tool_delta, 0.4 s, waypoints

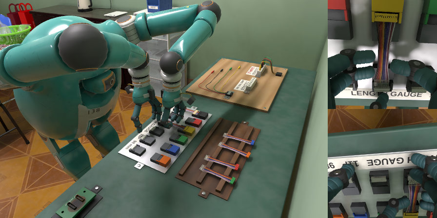R -79 505 710, 7 99 -10, 58 4 82, 76, tips 0 -47 146, 12 46 147, -12 46 146. L 11 519 712, 0 100 -1, -54 -1 -84, 18, tips 0 18 130, 12 -16 131, -12 -17 131. Base. Camera 532, -2 54 84, 100 4 0

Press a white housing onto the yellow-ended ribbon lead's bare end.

R500500501500500500499t500500500i500500500m500500500 L509501501500499499501t500499500i500500500m500500500 B500500500
